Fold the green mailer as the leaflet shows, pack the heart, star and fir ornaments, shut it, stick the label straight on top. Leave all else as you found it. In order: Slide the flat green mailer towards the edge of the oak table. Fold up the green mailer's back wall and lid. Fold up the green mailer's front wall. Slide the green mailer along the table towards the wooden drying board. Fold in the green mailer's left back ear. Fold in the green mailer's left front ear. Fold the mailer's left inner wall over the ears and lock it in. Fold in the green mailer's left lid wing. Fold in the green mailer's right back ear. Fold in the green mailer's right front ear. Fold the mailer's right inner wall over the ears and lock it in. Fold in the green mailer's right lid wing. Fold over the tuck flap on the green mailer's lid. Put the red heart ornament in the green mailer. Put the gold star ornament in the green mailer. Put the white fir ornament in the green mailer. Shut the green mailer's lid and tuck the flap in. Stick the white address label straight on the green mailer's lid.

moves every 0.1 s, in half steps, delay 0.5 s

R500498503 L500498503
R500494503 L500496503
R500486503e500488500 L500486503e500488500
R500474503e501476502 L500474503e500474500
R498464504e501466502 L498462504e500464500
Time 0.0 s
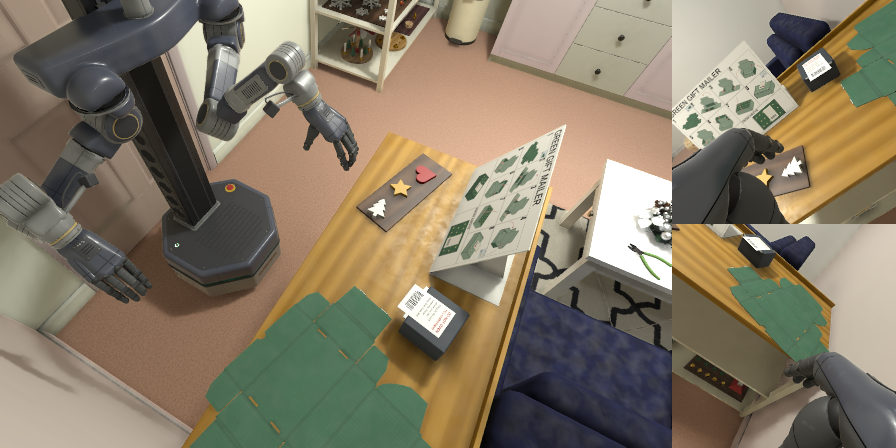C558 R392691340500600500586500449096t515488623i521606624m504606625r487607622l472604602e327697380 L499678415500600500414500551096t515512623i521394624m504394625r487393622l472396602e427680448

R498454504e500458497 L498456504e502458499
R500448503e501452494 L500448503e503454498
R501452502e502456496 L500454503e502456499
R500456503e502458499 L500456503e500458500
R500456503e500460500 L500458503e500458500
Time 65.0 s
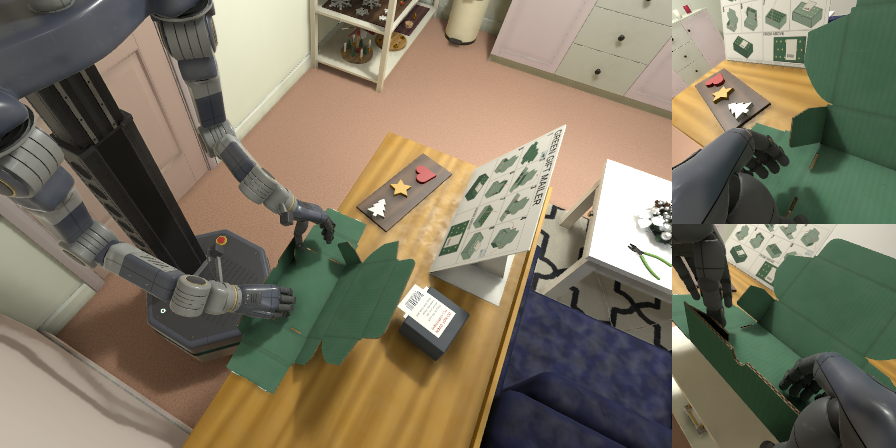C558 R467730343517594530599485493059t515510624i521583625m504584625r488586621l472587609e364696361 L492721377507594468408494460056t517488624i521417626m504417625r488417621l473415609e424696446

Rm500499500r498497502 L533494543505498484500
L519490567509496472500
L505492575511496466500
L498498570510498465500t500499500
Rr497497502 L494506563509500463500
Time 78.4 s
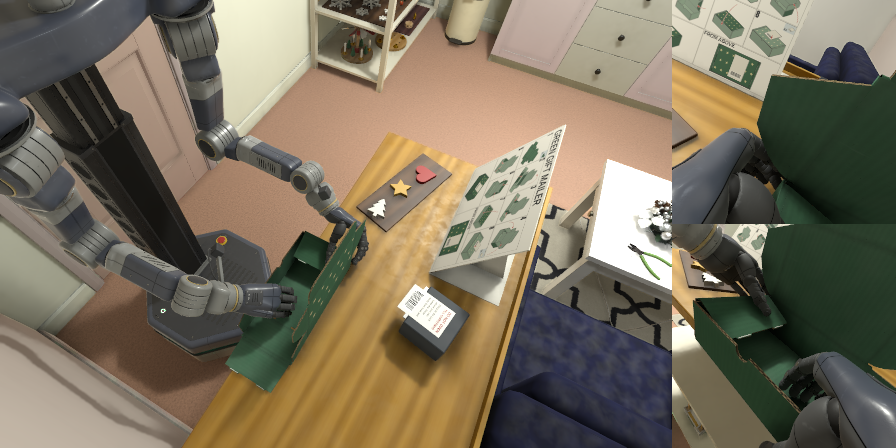C558 R468730344517594530599484494058t515510625i521583625m504584625r487584621l472587609e365696361 L515720365501562422402486488054t519511623i521443626m503441625r487424621l472411609e424696445

L500506504506486503500
hold
Rr499486500
R502500499500500500500 L502500499500500500500
hold
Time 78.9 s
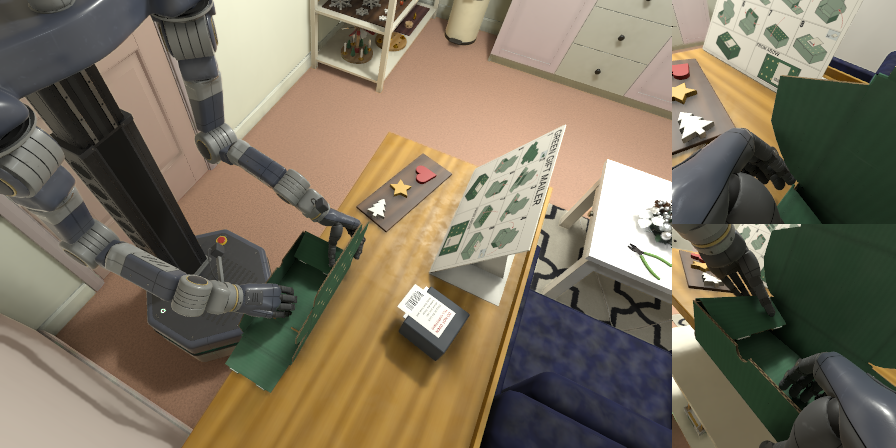C558 R468730344517594530599484494058t515510625i521583625m504584625r487584621l472587609e365696361 L516720368521574436411487456055t517511623i521443626m504440625r487424621l472411609e424696441

L500502500
Rr500501500
Rt499500499r500503500
R495510503503500505500r500505500 L499504503503498501500
R490524506504500511500r501507500 L498508505506488503500
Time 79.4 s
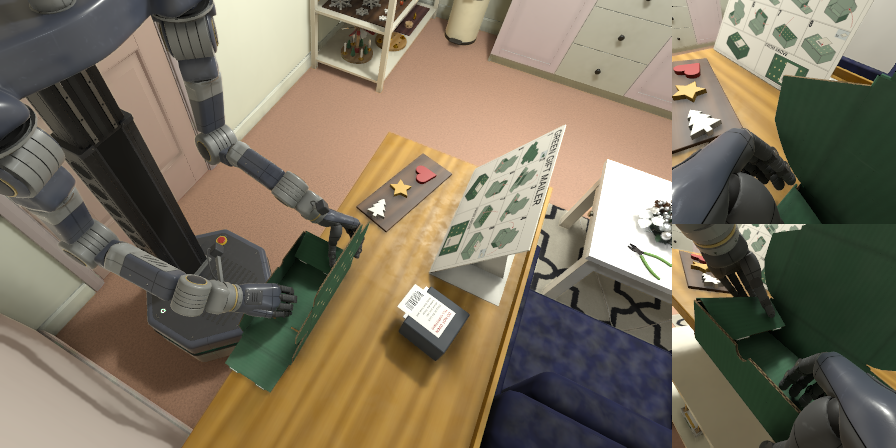C558 R468729343519594528598482495058t516510625i521583625m504584625r487574622l472586609e364696361 L516720368523574437413487453054t517510623i521443626m504440625r487424621l472411609e424696440

R486536508506500515500r500509500 L496510509512478505500
R487536510r500509501 L491508509514470508500
Rr499508503 L491510508514466513500
Rm500497500r499508503 L489512504512468516500
Rm500496501r498508503 L488516502509472520500
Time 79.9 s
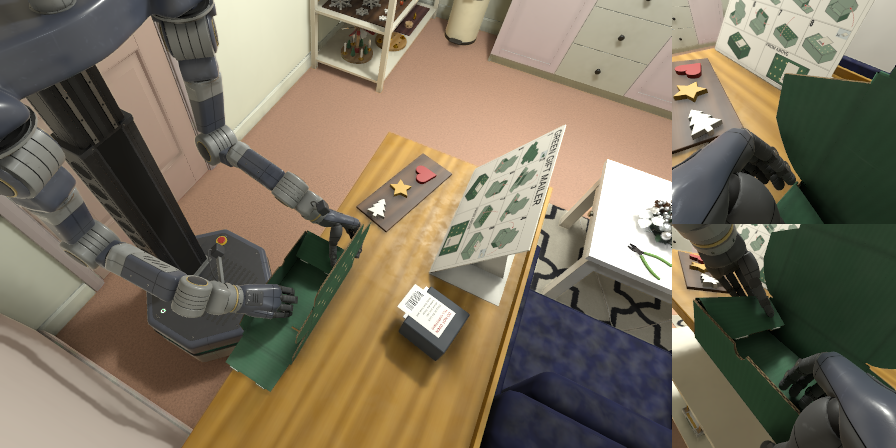C558 R468730343517594530598484494058t515510624i521583625m504584625r487576621l472587609e365696361 L516720369524575439414487451053t518509623i521443626m504440625r487424621l472411609e424695440

Rr498508504 L486520499505476525500
Rm499495501r497509504 L487518498502482524500
Rr497510504 L493512499502490515500
Rm499495500
Rm500495500r497512503
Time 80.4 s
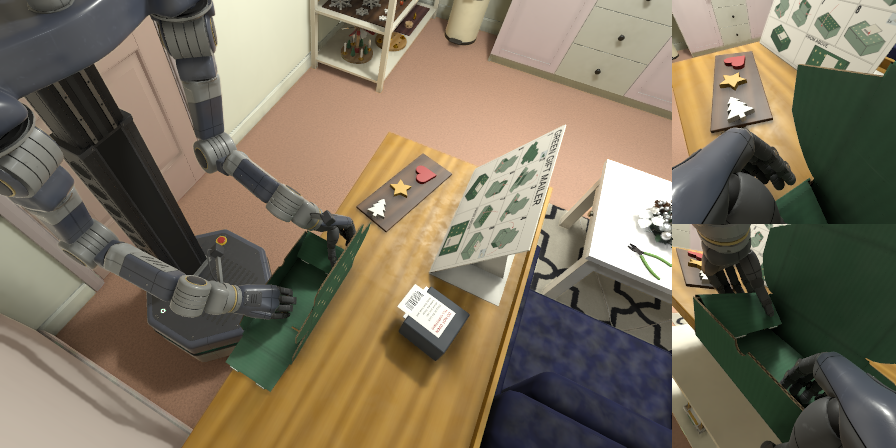C558 R467730343517594530599485493059t515510624i521583625m504586625r489581619l472587609e365695361 L513722371529584454432485428052t519508624i521443626m504440625r487424621l472411609e426694430

Rm500495500
Rm500495500r496513503 Lt496497501i500506500m500505500r501505500l500503500
Rr496514503 L502504499503500498500
L502504499505502497500i500506499m500505500r500505500l500503500
Rr496515503 L503506498505502497500t496498500m500505500r500505500l500504500
R495536507509496511500r496515503 L504506500507500496500i500502500m500505500l500504500
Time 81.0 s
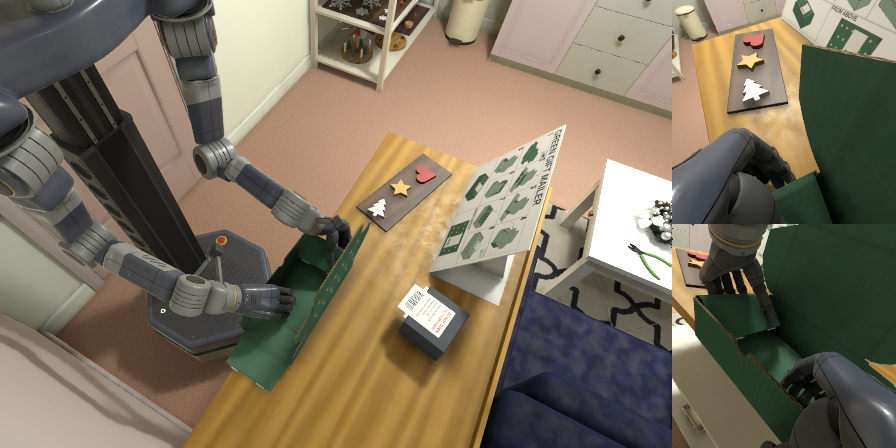C558 R467730343517594529599484493058t515510624i521583625m504584626r488580621l472587609e364695361 L510725371523588458444477421051t519508624i521443626m504440625r487424621l472411609e427691423

R495536507508496509500m500497499r496516502 L503506498506500494500t497491502i500504499m500501499r500511500l500510500
L503506498506502494500r500518500l500517500
Rm500501499 L503506498507502496500t498490501i500506498m500500499r500519500l500523500
R499536507509498511500m500503500r496515502 L503506498507502496500t498494500l500525499
R499536507508498509500m500504500 L503506498505502497500t499495500i499507498
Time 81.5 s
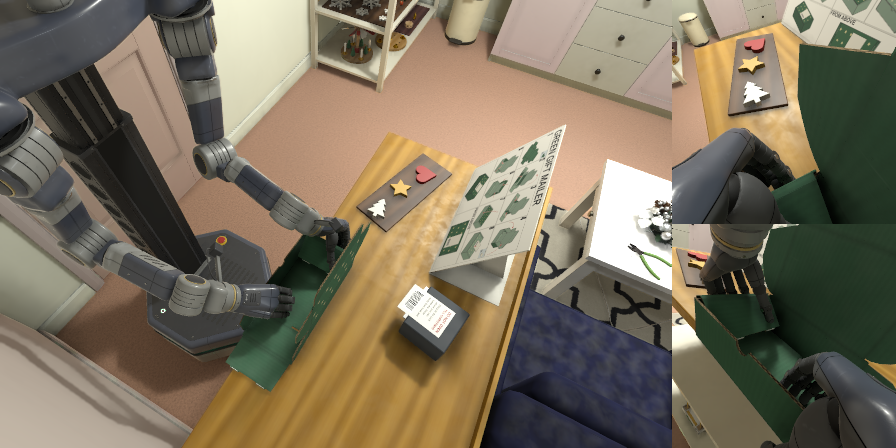C558 R467730343517594529598484493057t515510624i521583625m504582626r488581621l472587609e364695361 L510725371525589461443481420044t518507624i521448625m504447625r488431621l472417610e427691423

Rm500503501r496507501 L503506496505502497500t498494501i499508497m500501500
Rm500503501r496505501 L500506496507500496500t498492501i499508497m500502500
R499532507509496511500m500503501r496503501 L501506493506500494500t498491501
Rr496501502 L501506493506502494500t499491500i499507497r500501499
R498532505506496510500m500504502r496500502 L501506493509502495500t500491500i499508496m500501499r500502499
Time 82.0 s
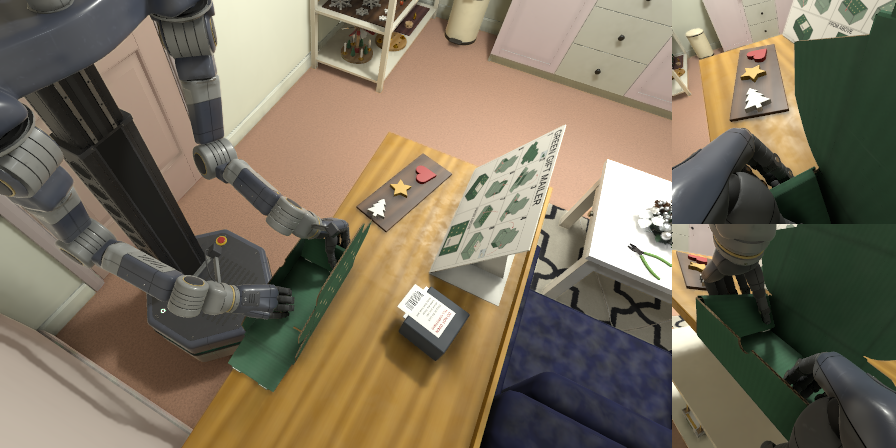C558 R466730343519593530598482492057t515510624i521583625m504581624r488591622l472587609e363695361 L511725372529589465442488420037t518501625i522450626m504448624r487451622l471446610e427691423

R498534505506496510500r496498502 L501504493508502493500t500492500
Rr497497501 L500504491508502493500t500492500m500501499
R497534506507496512500r497497501 L499504489508502493500t500492501i498507497
Rr497496501 L499502489508502493500t501491501i498507497m500501500
R495532507507498512500m499503501r497495501 L499502489508502493500t501485499i498511495m500506499r501501500
